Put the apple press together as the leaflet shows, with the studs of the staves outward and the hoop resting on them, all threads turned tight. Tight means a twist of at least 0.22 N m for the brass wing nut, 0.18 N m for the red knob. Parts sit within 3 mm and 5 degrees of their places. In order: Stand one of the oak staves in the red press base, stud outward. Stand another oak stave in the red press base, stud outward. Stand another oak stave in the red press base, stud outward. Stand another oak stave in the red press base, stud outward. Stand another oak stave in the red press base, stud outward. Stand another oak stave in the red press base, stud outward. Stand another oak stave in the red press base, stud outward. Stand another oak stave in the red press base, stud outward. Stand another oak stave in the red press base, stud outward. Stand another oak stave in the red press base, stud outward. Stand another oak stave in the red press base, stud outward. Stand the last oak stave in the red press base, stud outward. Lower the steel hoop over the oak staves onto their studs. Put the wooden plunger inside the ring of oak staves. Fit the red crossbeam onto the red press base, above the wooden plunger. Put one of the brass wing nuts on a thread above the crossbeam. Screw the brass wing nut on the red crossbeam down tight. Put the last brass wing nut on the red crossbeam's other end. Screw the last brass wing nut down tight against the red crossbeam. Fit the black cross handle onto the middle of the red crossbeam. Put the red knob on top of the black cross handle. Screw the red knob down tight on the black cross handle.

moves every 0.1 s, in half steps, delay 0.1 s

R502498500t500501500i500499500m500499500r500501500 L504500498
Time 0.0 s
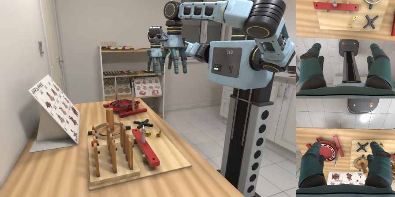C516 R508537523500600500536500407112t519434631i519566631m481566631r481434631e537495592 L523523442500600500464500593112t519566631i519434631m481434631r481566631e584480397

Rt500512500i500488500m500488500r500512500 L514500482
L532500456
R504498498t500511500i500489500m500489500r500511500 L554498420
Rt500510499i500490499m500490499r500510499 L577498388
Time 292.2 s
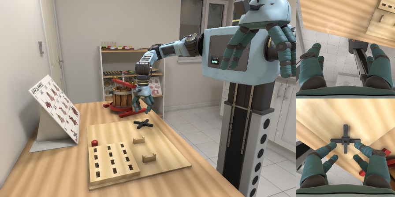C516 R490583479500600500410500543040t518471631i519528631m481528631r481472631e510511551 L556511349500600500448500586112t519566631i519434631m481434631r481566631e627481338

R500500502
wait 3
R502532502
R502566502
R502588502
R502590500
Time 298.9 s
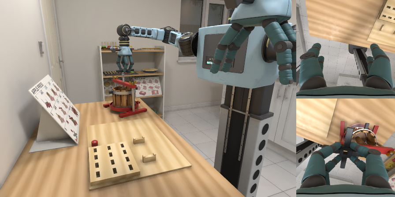C516 R462533527500600499432500573018t519482631i519517630m481518630r481483630e532486556 L545511334500600500448500586112t519566631i519434631m481434631r481566631e616481324

R466476631502514500500i501491497m501490497r501508497
R479510595502510500500i501491497m501490496r501508497
R488532554i501491497m501490496r501508497
R498530525502504502500i501491497m501490496r501508497e500510502
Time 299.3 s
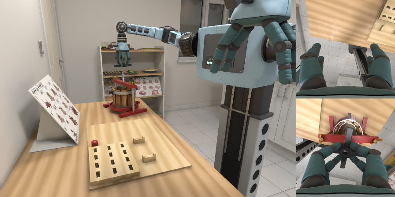C516 R456530546500600499437501578018t519482631i519517630m481518630r481483630e532485556 L545511334500600500448500586112t519566631i519434631m481434631r481566631e616481324

R501518508i501491497m501490497r501508498e502508502
Ri501491497m501490497r501508498
Rt500504498i501495498m501494498r501504498
Ri502495499m501494498r501505499
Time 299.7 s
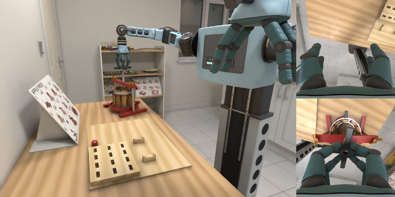C516 R456533547500600500438500578018t519482631i519517630m481518630r481483630e532486556 L545511334500600500448500586112t519566631i519434631m481434631r481566631e616481324

Ri502495499m502494498r502505499
Rt499504499i502495498m502494498r502505498
R502500500500494500500i502495498m502494498r502505498
R502502500502486500500i502495498m502494498r502505498
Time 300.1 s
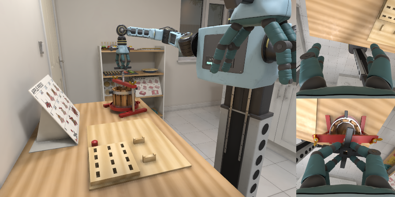C516 R456533548500600500438500578019t519482630i519517631m481518630r481483630e532486556 L545511334500600500448500586112t519566631i519434631m481434631r481566631e616481324

R502504500502480500500i502495498m502494498r502505498
R502504500500478500500i502495499m502494498r502505499
R502502500500478500500i502495499m502494498r502505499
R502502500500480500500i502495499m502494498r502505499
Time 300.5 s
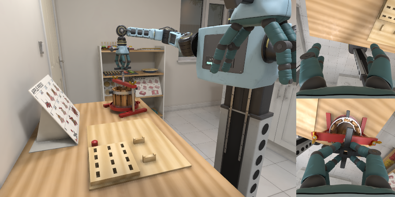C516 R456534548500600500430500572019t518482630i519517630m481518630r481483630e532486556 L545511334500600500448500586112t519566631i519434631m481434631r481566631e616481324

R504506499500486500500i502495498m502494498r502505498
R504508499i502495498m502494498r502505498
R504510499i502495498m502494498r502505498
R502510500i502495498m502494498r502505498
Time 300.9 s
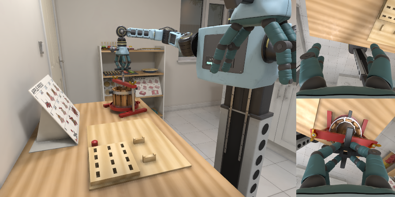C516 R456535548500600500425500566019t518482630i519517630m481518630r481483630e532486556 L545511334500600500448500586112t519566631i519434631m481434631r481566631e616481324

R502512500i502495499m502493498r502505499
R502512500i502495499m502493498r502505499
R504512499i502495499m502494498r502505499
R504512499i502495498m502494498r502505498
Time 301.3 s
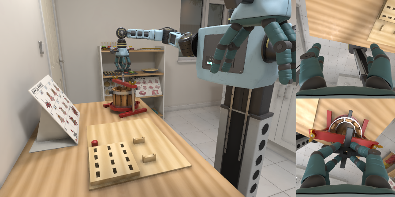C516 R456537548500600500425500566019t518482630i519517631m481518630r481483630e532487556 L545511334500600500448500586112t519566631i519434631m481434631r481566631e616481324

R504510499i502495498m502493498r502505498
R504512499i502495498m502493498r502505498
R502512500i502495499m502493498r502505499
R502512500i502495499m502494498r502505499
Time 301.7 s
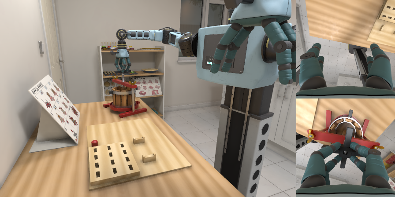C516 R456540548500600500425500566019t518482630i519517630m481518630r481483630e532486556 L545511334500600500448500586112t519566631i519434631m481434631r481566631e616481324

R502510500i502495499m502494498r502505499
R502510500i502495498m502494498r502505498
Ri502495498m502494498r502505498
Ri502495498m502494498r502505498
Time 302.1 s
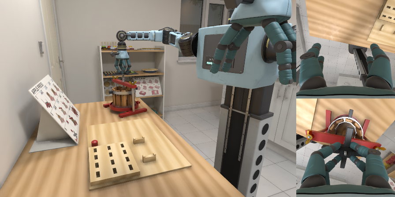C516 R456542547500600500425500566019t518482630i519517631m481518630r481483630e532487556 L545511334500600500448500586112t519566631i519434631m481434631r481566631e616481324

Ri502495498m502494498r502505498
Ri502495499m502494498r502505499
Ri502495499m502494498r502505499
Ri502495499m502494498r502505499
R502500502t500503500i501496499m501495499r501504499
Rt500501500i500499500m500498500r500501500
Rt500499500i500501500m500501500r500499500
Rt500497500i500503500m500503500r500497500
R502500500t500495500i500505500m500505500r500495500
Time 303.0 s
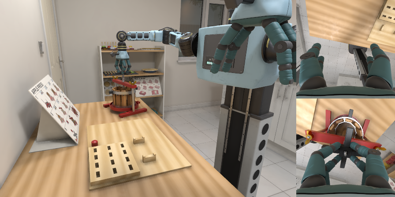C516 R456542547500600500425500566020t518481631i519517631m481518630r481482630e532487556 L545511334500600500448500586112t519566631i519434631m481434631r481566631e616481324

hold
R504494499
R504468499500498502500i500502500m500503500r500497500
R503438491t500504501i500497501m500497501r500503501
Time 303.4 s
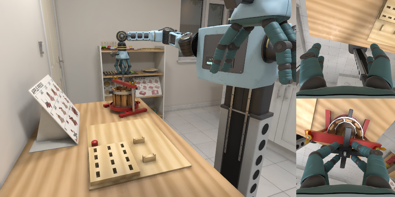C516 R456542548500600500425500566028t519477631i519521631m481522630r481478630e532487556 L545511334500600500448500586112t519566631i519434631m481434631r481566631e616481324

R498414462500492500500t500504500i500496500r500499500
R492412422500488500500t500505500
R487436383500482500500i500497499m500497499r500503499
R483470355500478500500t500505498i500492497m500493497r500510498
